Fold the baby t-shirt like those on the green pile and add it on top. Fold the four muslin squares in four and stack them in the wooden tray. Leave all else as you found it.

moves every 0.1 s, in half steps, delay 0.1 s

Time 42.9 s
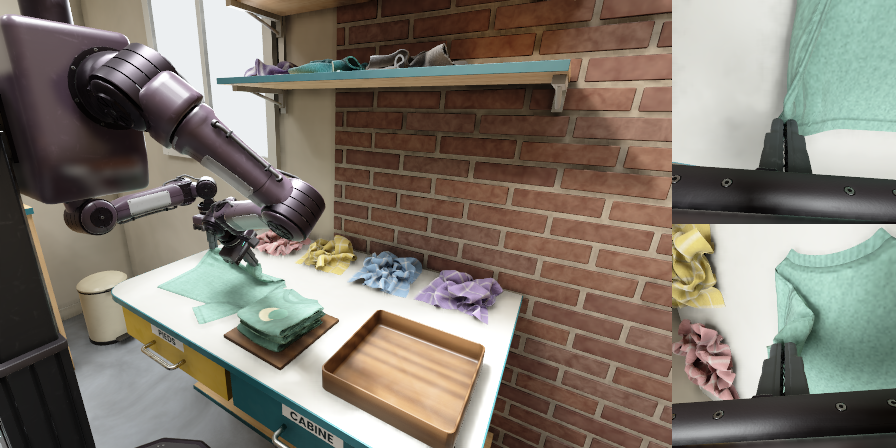C519 R440614490526581552463558428001e481543395 L394619530500600499454499411002e343568459

R501494506 L504504509481500512500
R501496504500500502500 L504506509481500510500
R503496505 L502508509481500510500
R503496505498500500500 L503508507481500510500
R501494506498500500500 L504508509481500510500
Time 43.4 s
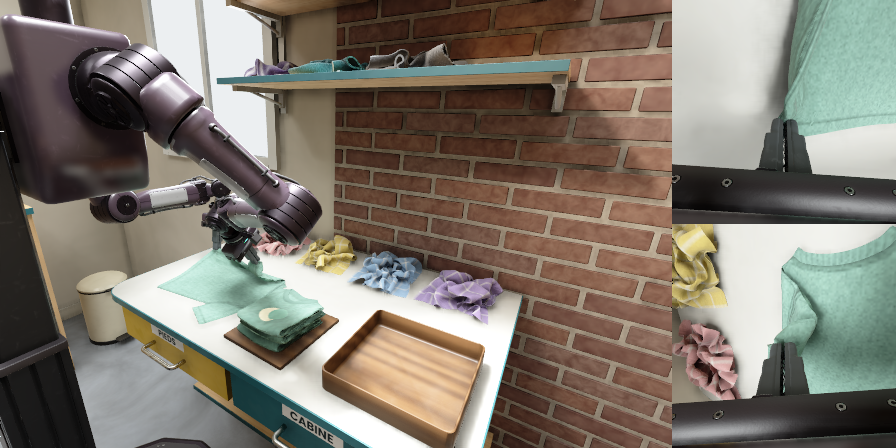C519 R441613492526582551462557427001e479545395 L396621533490597480455478413002e353563470

R501494506 L504512509479500510500
R501496506498500501500 L504516509479500510500
R501496506495500503500 L503518507481500510500
R501496504 L503518507486500509500
R501498502498500501500 L501514504490500506500
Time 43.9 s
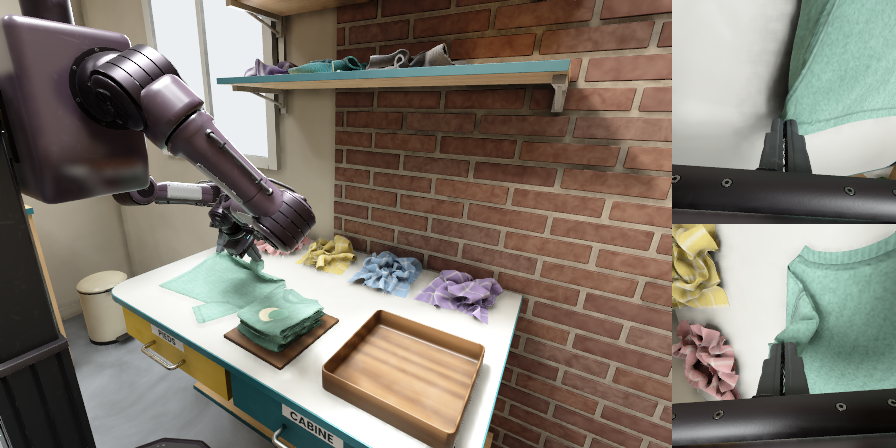C519 R441612494524584548461554425001e476548394 L397626536481590462458457420002e359555485

R500498502 L498506501495500503500
hold
hold
hold
hold
